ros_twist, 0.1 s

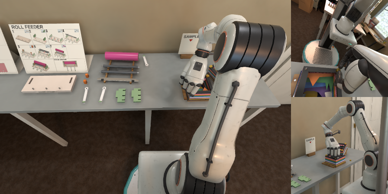R 491 -103 859, 0 -1 -100, -90 43 0, 0, tips 23 50 154, 26 81 156, 9 62 100, -14 58 89, -30 56 80. Base. Head 0 54. Camera 15 156 1473, 58 0 -81, 0 -100 0

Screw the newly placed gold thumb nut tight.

twist: {linear: {x: 0.005, y: 0.004, z: 0.002}, angular: {x: -0.01, y: 0.04, z: -0.89}}
gripper: {position: 0.000}
thumb: {thumb_x: 0.000, thumb_y: 0.000, thumb_z: 0.000}
index: {index_x: 0.000, index_y: 0.000, index_z: 0.000}
middle: {middle_x: 0.000, middle_y: 0.000, middle_z: 0.000}
ring: {ring_x: 0.000, ring_y: 0.000, ring_z: 0.000}
little: {little_x: 0.000, little_y: 0.000, little_z: 0.000}
cmd_vel: {linear: {x: 0.000, y: 0.000}, angular: {z: 0.00}}
head: {pan: 0.00, tilt: 0.00}
